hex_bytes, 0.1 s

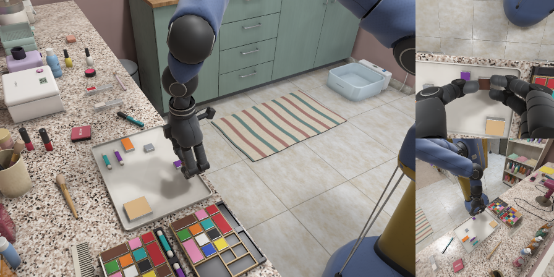R -56 613 636, 1 100 7, 49 6 -87, 19, tips 0 -22 159, 15 19 160, -15 19 160. Base. Camera 667, 0 64 77, 100 0 0

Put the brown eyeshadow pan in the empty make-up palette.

7F792D7EE81F818800F9B800800800800800800800800800800800800
